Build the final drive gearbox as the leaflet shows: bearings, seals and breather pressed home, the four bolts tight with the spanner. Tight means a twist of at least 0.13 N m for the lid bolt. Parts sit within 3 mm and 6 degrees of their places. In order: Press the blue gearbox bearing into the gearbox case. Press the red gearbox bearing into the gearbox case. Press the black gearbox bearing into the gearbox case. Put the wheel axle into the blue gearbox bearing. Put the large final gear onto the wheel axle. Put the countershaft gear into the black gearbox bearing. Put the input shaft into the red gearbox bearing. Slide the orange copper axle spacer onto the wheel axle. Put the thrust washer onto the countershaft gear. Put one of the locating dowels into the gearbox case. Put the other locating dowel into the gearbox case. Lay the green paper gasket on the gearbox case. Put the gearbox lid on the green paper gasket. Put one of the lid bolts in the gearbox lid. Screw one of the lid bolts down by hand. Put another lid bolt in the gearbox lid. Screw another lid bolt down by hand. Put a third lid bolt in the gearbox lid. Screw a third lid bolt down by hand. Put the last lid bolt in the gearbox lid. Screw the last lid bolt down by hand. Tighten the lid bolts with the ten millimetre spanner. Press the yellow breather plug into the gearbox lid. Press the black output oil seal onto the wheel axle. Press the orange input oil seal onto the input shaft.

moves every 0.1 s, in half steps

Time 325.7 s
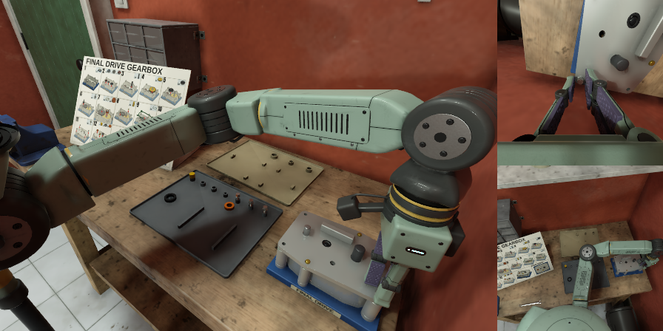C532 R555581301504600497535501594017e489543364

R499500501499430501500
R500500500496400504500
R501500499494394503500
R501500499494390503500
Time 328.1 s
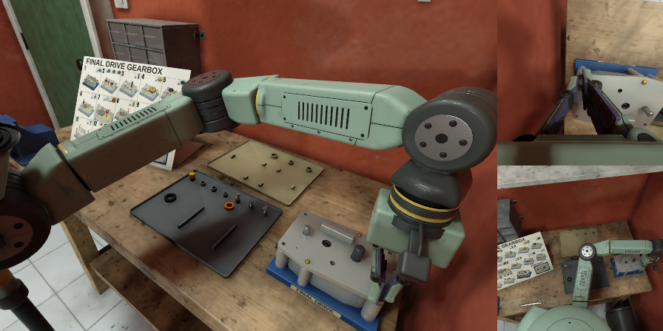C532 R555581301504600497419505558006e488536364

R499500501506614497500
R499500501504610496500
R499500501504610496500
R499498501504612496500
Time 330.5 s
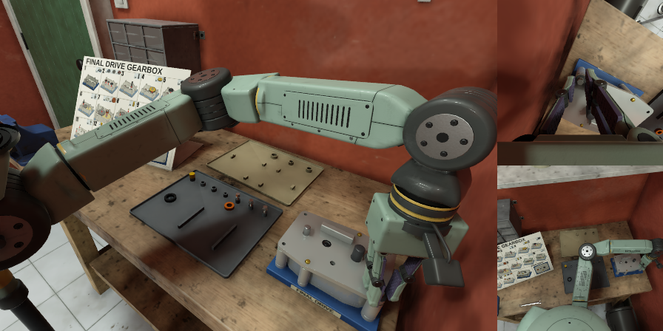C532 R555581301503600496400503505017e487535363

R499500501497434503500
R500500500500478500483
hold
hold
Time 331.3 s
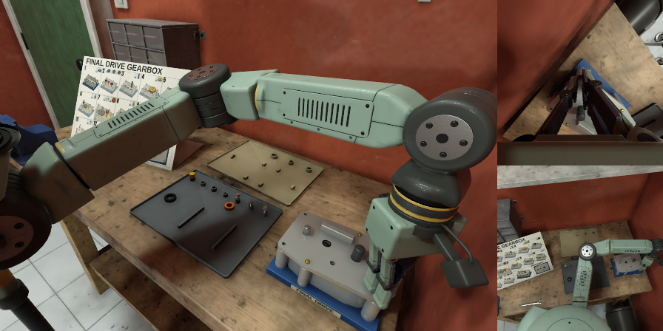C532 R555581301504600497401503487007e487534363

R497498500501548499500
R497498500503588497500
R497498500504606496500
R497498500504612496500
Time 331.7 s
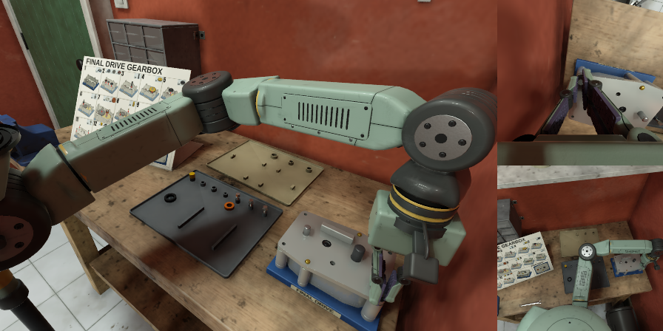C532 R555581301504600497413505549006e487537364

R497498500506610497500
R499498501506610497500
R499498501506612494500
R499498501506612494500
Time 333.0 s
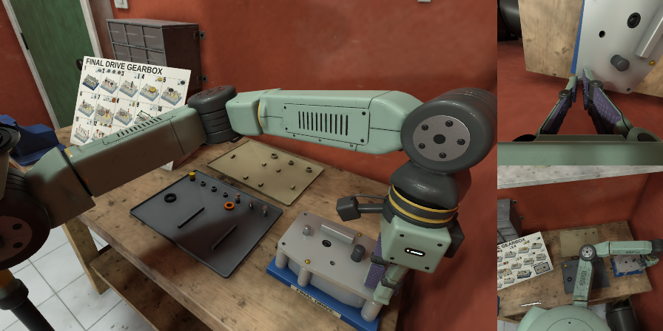C532 R555581301504600497538501592011e489543364

hold
hold
hold
R499500501499474501500
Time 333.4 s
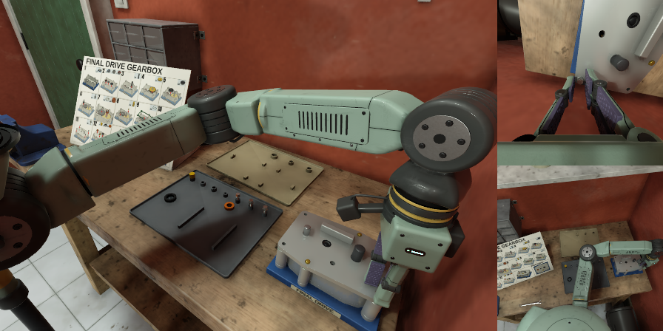C532 R555581301504600498535501594017e489543364

R499500501497430503500
R500500500496400504500
R501500499496390504500
R500500500496392504500
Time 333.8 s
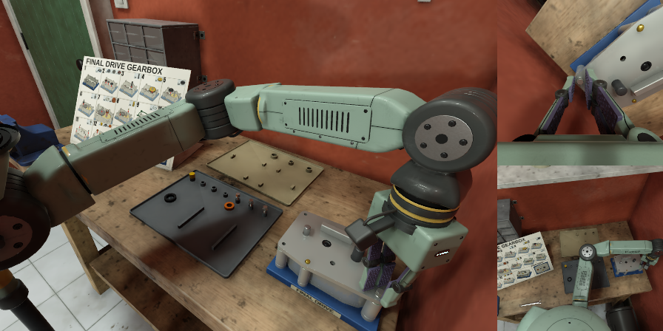C532 R555581301504600498464504593017e489540363

R500500500496390504500
R500500500497388503500
R500500500497390503500
R500500500496390504500e496490501
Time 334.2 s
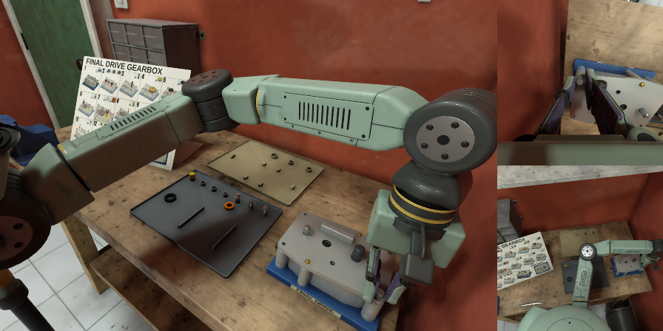C532 R554581301503600498406504535017e488536363

R500500500494390503500
R500502500497414503500
R500500500499458501500
R500498500499490501483
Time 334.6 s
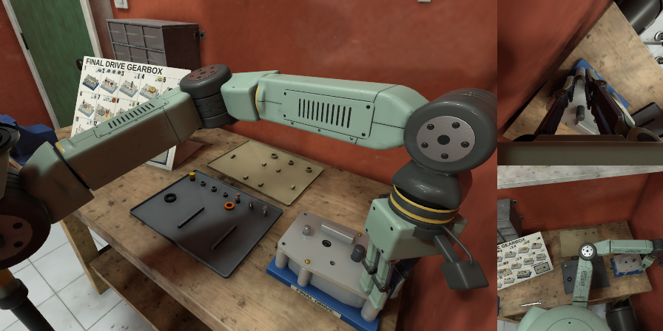C532 R555581301503600497401503485017e487534363

R500500500
R500500500500502500500
hold
hold
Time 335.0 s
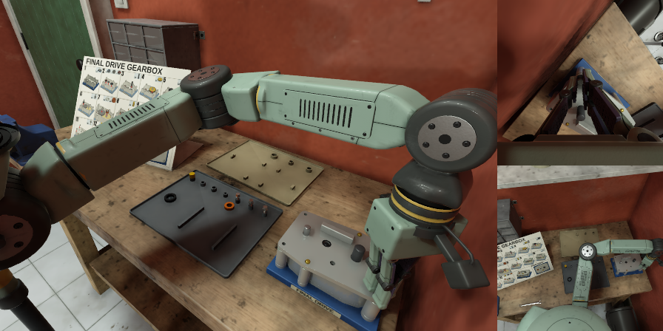C532 R555582301503600497401503486007e487534363

hold
hold
hold
R497500500501526499500
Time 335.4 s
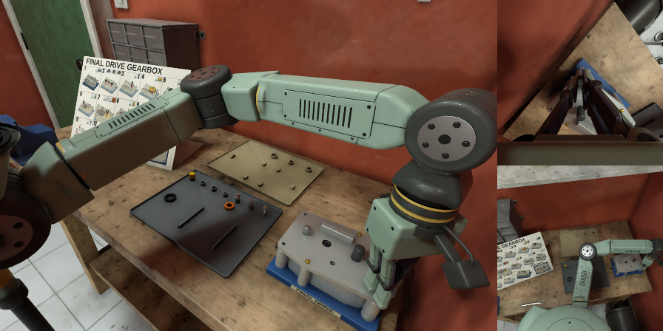C532 R555582301503600497401503489006e487534363

R497500500503570497500
R497500500503600497500
R497500500504608496500
R497498500504610496500
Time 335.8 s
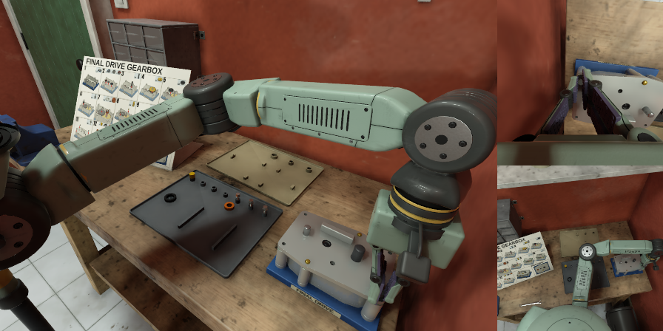C532 R555582301504600497418505557006e488537364

R499498501506614497500
R499498501506612497500
R499498501504608496500
R499498501504610496500
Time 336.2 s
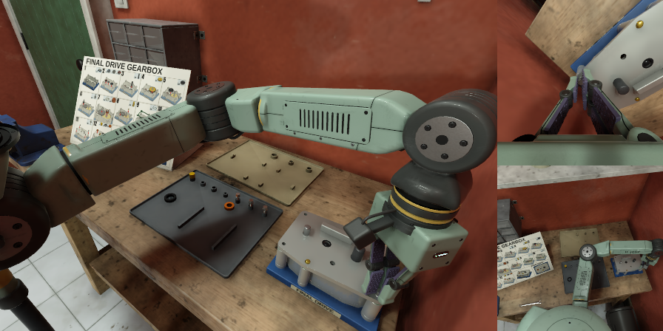C532 R555582301503600497489503599006e489541363

R500498503506610494500
R500498503503584494500
R500498503501542496500
R500498503501510499500
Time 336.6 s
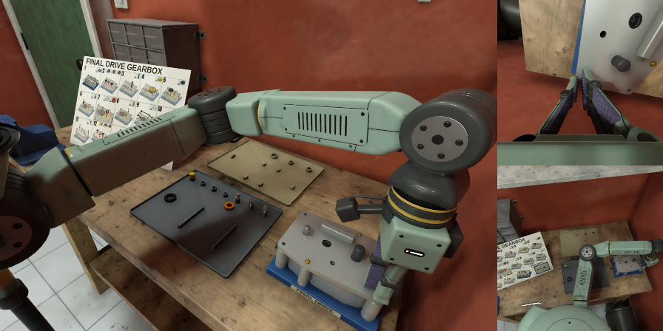C532 R554582301504600497538501592006e489543364

hold
hold
R501498501500498500514
R501498501500498500511
hold
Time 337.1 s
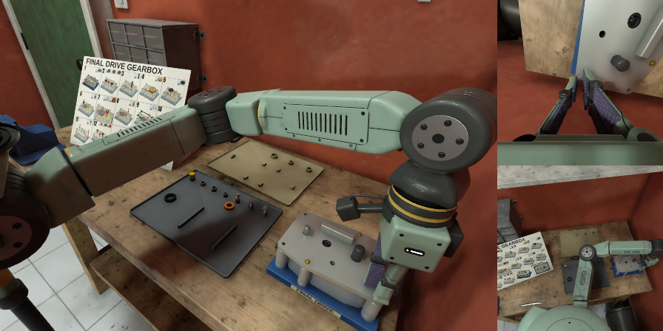C532 R555581301504600497538501593012e489543364

hold
hold
hold
R500500500500476500500
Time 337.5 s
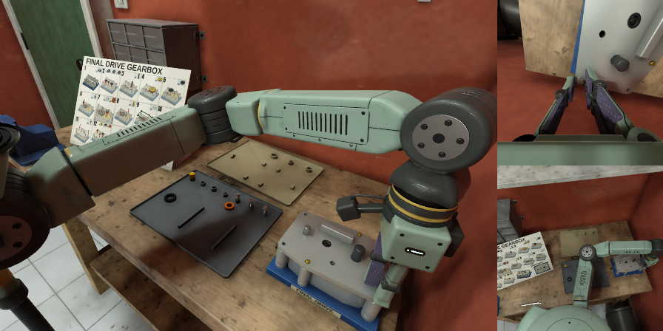C532 R555581301504600497535501594017e489543364

R500500500497430503500
R499500501496400504500
R500500500496390504500
R500500500496392504500
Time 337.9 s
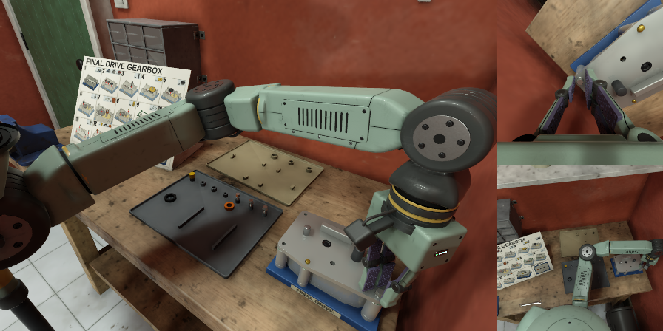C532 R554581301504600497463504593017e489540364

R500500500496390504500
R500500500496388504500
R500500500494392503500
R500500500496390504500
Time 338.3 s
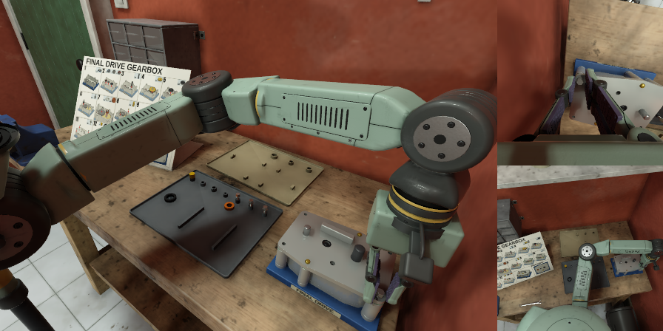C532 R554582301504600497406505535017e487536364

R500498500496392504500e496486499
R500500500497414503500
R500500500499460501500
R500500500500490500483
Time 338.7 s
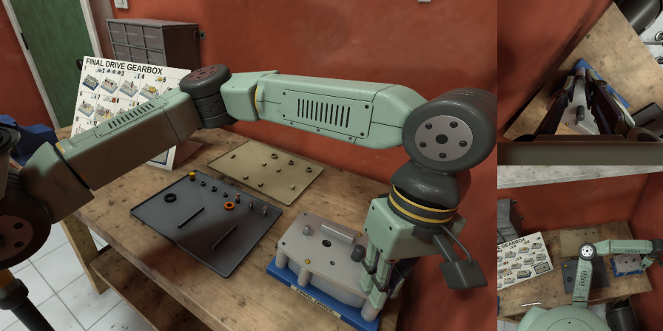C532 R554581301504600497401503486017e487534363

hold
hold
hold
hold
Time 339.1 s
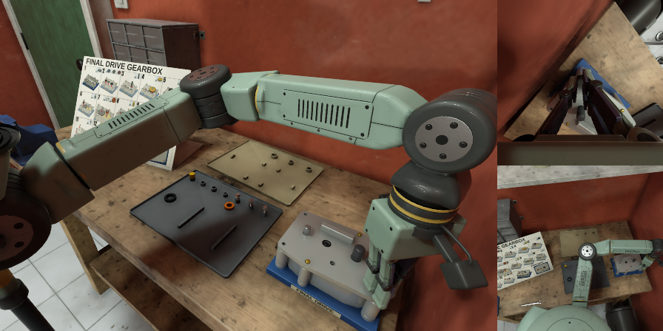C532 R555582301504600497401504486007e487534363

hold
hold
hold
R497498500500524500500
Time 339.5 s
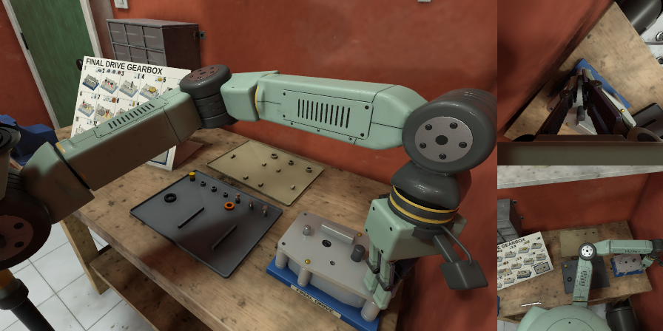C532 R555582301504600497401504488006e487534363

R497498500501570499500
R497498500504600496500
R497498500504612496500
R497498500506614497500
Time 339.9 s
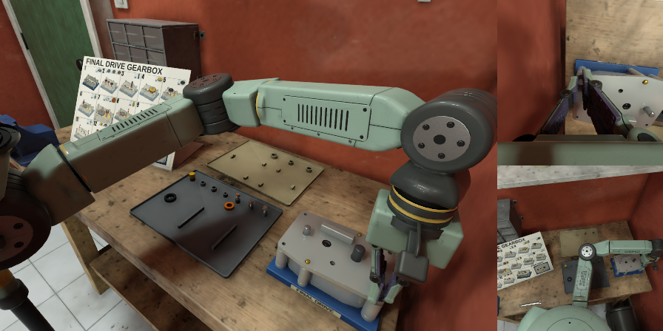C532 R555582301504600497419505558006e488538364

R499498501506610497500
R499498501506612494500
R499498501506612494500
R499498501504610496500
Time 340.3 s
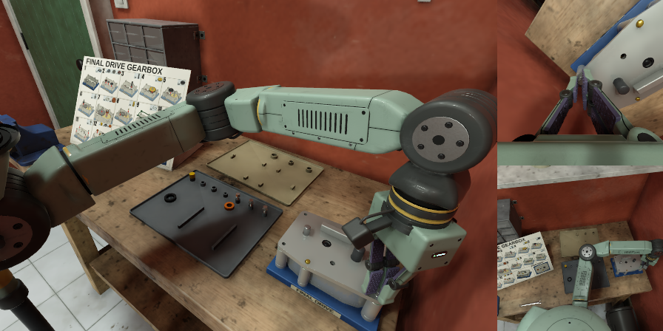C532 R555582301504600497490504599006e489541364

R500498503506608497500
R500498503504584496500
R500498503503542497500
hold
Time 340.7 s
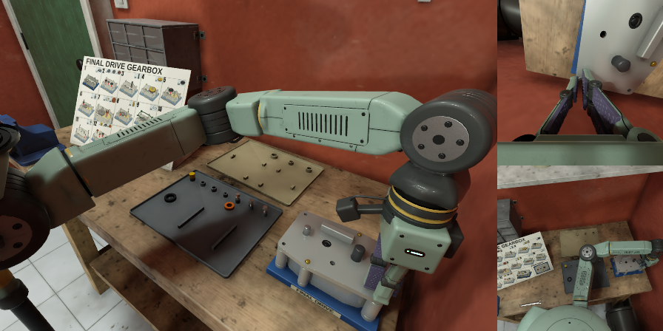C532 R554582301504600497538501592006e489543364

hold
R501498501501498499515
R501498501501498499511
hold
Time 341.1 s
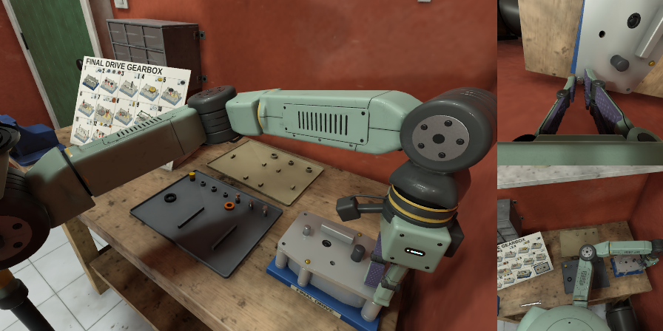C532 R555581301504600497537501593017e489543364

R500500500500500500500
R500500500500492500500
R499500501499454501500
R499500501496412504500
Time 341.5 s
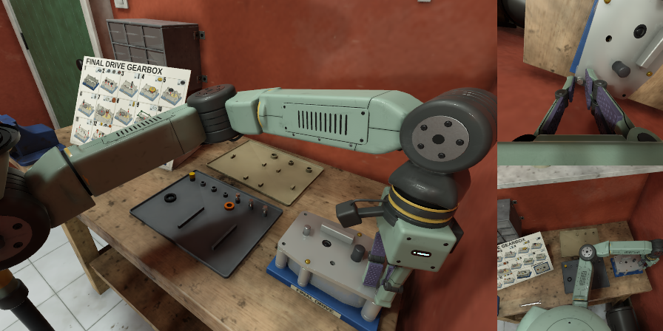C532 R554581301504600498515502599017e489542364

R500500500496394504500
R501500499496390504500
R501500499496390504500
R500500500496388504500
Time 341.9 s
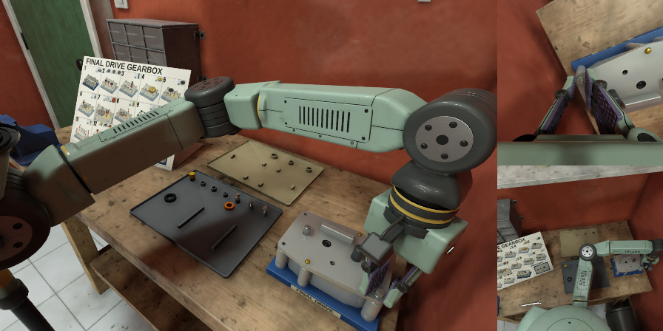C532 R555581301503600498436504577017e488539363

R500500500496388504500e496490501
R500500500496390504500
R500500500496390504500
R500500500497398503500
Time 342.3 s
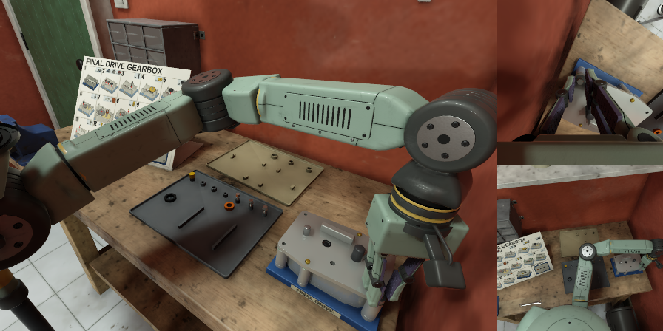C532 R555581301503600497400503504017e488536363

R500500500499438501500
R499500501499478501483
hold
hold
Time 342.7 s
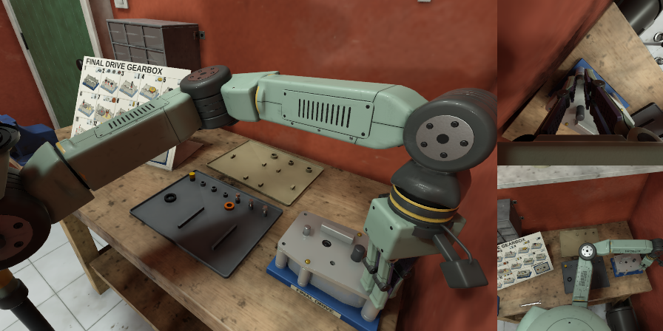C532 R554582301503600497401503486010e487534363

hold
hold
hold
hold
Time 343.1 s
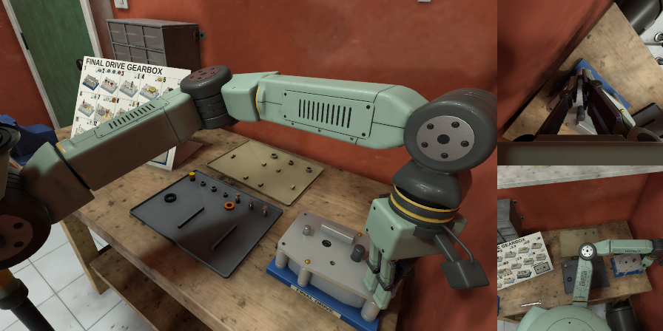C532 R555582301503600497401503486007e487534363

hold
R497498500500508500500
R497498500501548499500
R497498500504588496500
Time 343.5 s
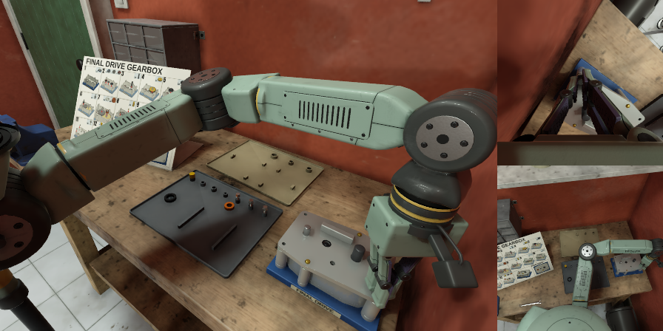C532 R555582301504600497401504509006e487535363

R497498500504608496500
R497498500504612496500
R497498500506614497500
R499498501507614496500
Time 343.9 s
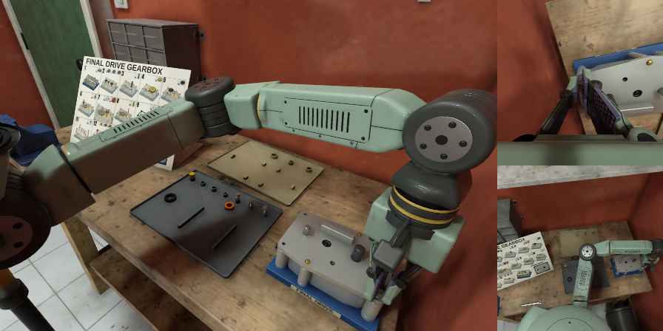C532 R555582301504600497441504580006e488539364

R499498501504612496500
R499498501504610496500
R500498503504608496500
R500498503504602496500
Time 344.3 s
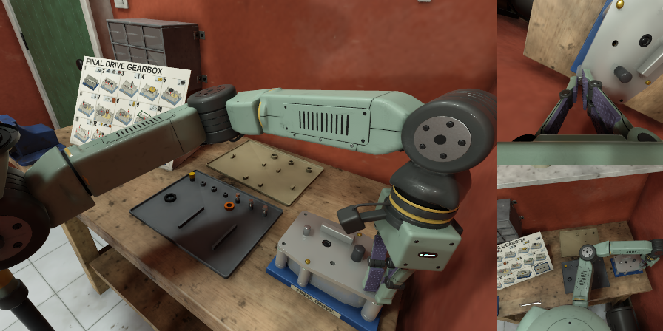C532 R554582301504600497519503598006e489542364

R500498503504562496500
R500498503503522497500
hold
hold
R501498501500500500515
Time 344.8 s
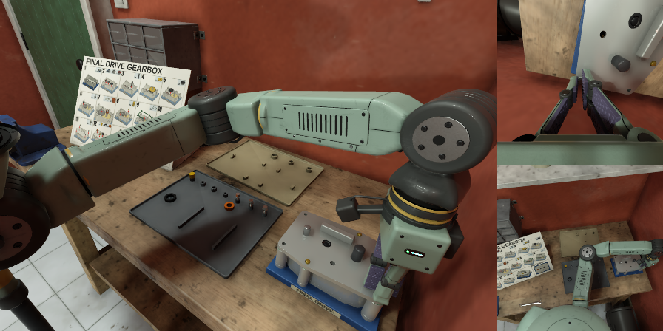C532 R554582301504600497538501593006e489543364

R501498501500500500511
hold
hold
R500500500500492500500
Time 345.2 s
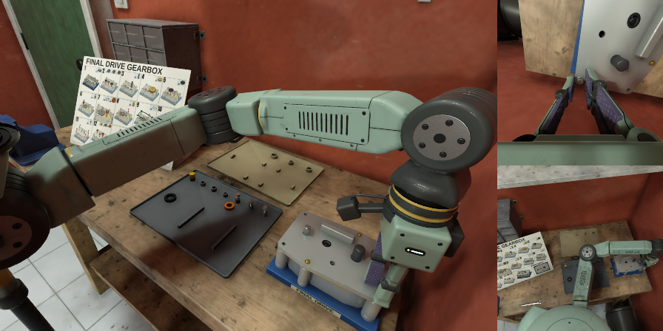C532 R555581301504600497538501593017e489543364

R500500500499452501500
R499500501497412503500
R499500501497394503500
R500500500494390503500
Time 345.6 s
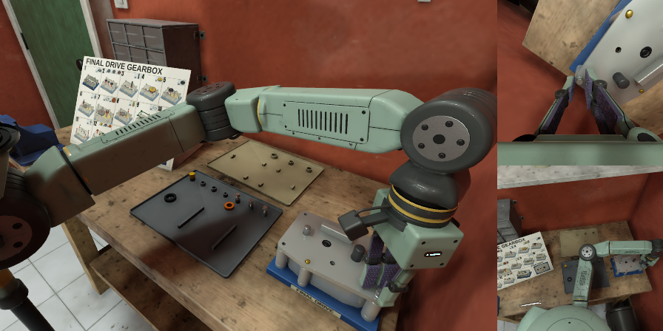C532 R554581301504600498484503599017e489541364

R501500499494388503500
R500500500496390504500
R500500500496388504500e499492499
R500500500494388503500
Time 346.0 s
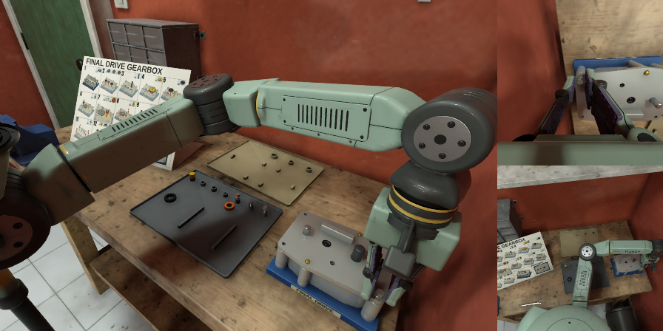C532 R554581301504600498415505553017e488538364

R500500500494392503500
R500500500496398504500
R500500500497436503500
R500500500500480500483
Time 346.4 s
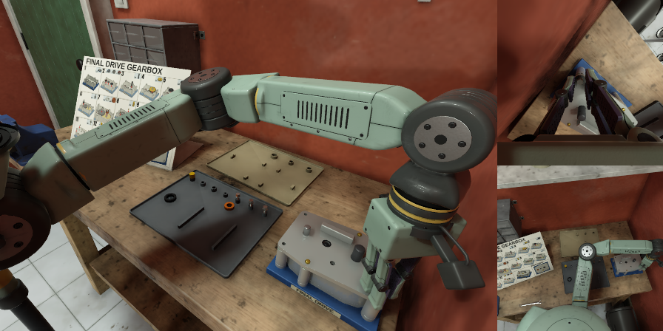C532 R554582301504600497401504487017e487535364

hold
hold
hold
hold
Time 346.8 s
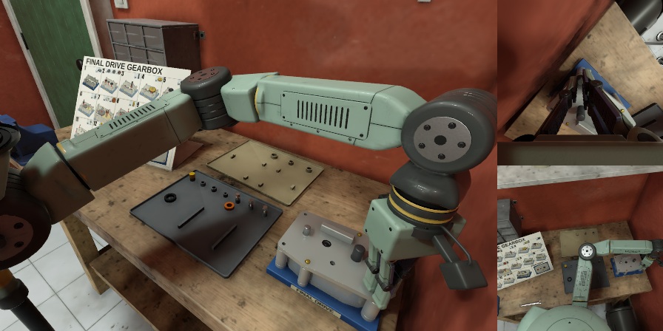C532 R555582301504600498401504486008e487535364

hold
hold
hold
R497498500500508500500
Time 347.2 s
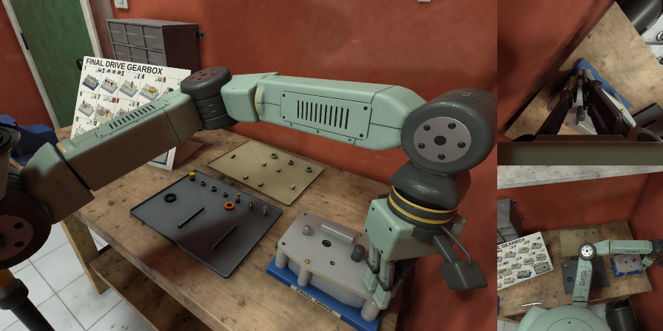C532 R555582301505600498401504486006e487535364

R497498500501546499500
R497498500504586499500
R497498500504602499500
R497498500504606499500
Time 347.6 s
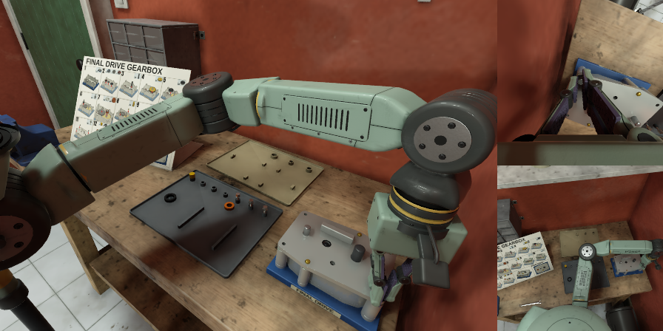C532 R555582301504600497408505538006e488537364

R497498500504608496500
R499498501504608496500
R499498501506608497500
R499498501506600497500
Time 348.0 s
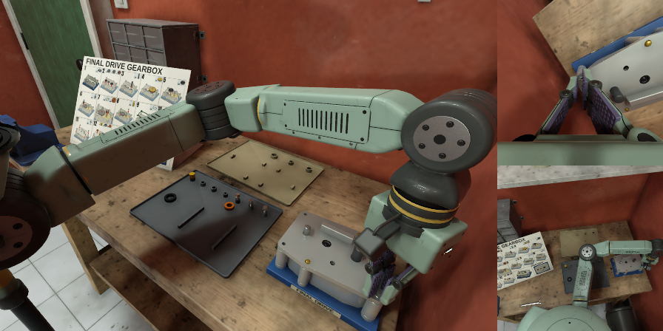C532 R555582301504600497463504593006e489541364

R499498501503564497500
hold
R500498503501504499500
hold
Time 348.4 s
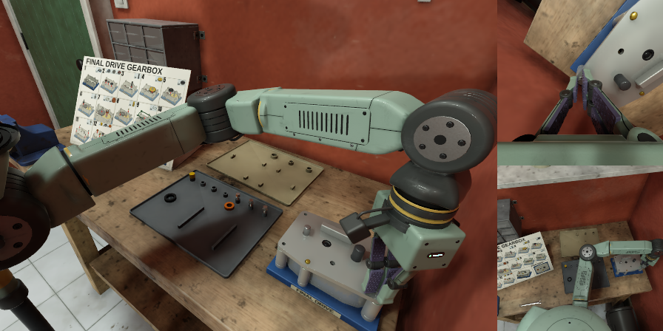C532 R555582301504600497491503600006e489542364

R500498503501506499500
R500498503501526499500
R500498503503550497500
R500498503503560497500
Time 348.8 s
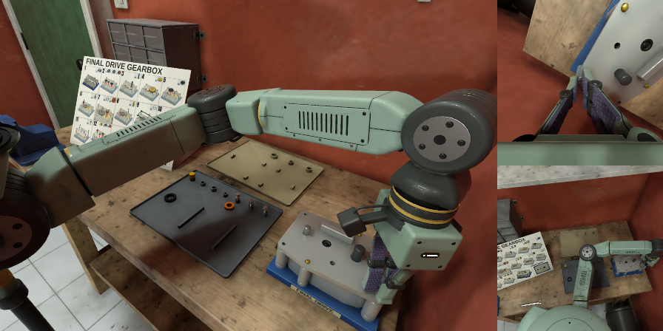C532 R554582301504600497510503599006e489543364

R500498503503558497500
R500498503503538497500
hold
hold
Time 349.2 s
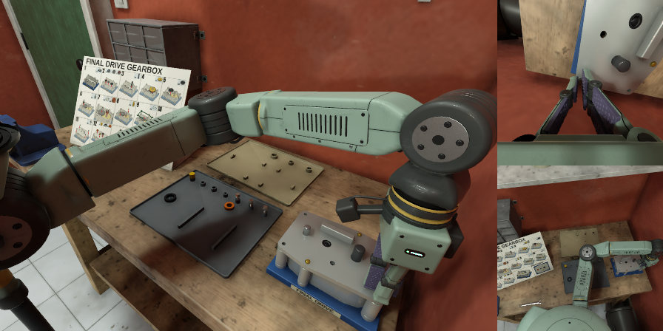C532 R554582301504600497537501593006e489543364

R501498501500500500514
R501498501500500500511
hold
hold
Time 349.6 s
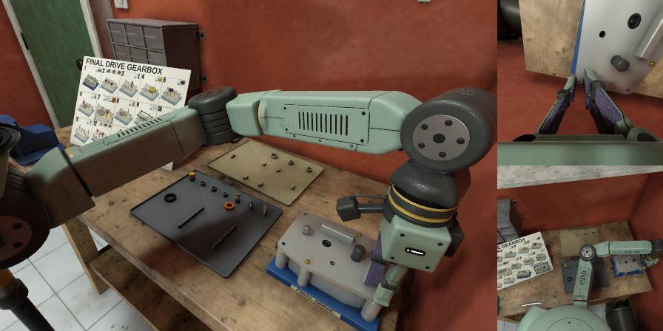C532 R555581301504600497537501593017e489543364

R500500500500494500500
R500500500497462500500
R500500500496428501500
R499500501497414503500
